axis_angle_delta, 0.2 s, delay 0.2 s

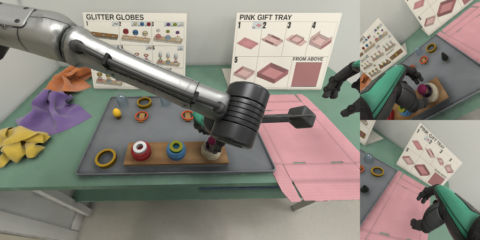R 454 -381 183, 0 0 -100, 99 -14 0, 49, tips 15 15 125, 24 79 126, 6 79 126, -10 41 66, -21 39 59. L 409 -89 93, -1 -2 -100, -100 -2 1, 43, tips 15 -18 124, 24 -77 126, 6 -76 125, -10 -41 61, -22 -40 54. Base. Head 0 35. Camera 179 0 418, 68 0 -73, 0 -100 0

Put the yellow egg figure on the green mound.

right position: 0.0 0.0 0.0; gripper: 5.0; thumb: 0.0 0.0 0.0; index: 0.0 0.0 0.0; middle: 0.0 0.0 0.0; little: 0.0 0.0 0.0
left position: 0.0 0.2 1.1; rotation: 0.01 0.03 -1.00 0.5; gripper: 4.4; thumb: 0.0 0.1 0.0; index: 0.0 0.0 0.0; middle: 0.0 0.0 0.0; ring: 0.0 0.2 0.4; little: 0.0 0.0 0.4
base: 0.0 0.0 0.0
head: -0.1 0.1
